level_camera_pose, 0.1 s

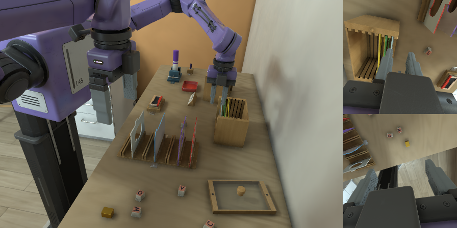R -100 253 431, 0 100 0, -33 0 -94, 94. L 183 419 767, 0 100 0, -98 0 19, 28. Base. Camera 593, 2 53 85, 100 -4 0
R475563358500600500467500406094 L546605442500600500402500519028 B500500500

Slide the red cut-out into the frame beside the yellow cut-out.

L534604429500600500402500519028
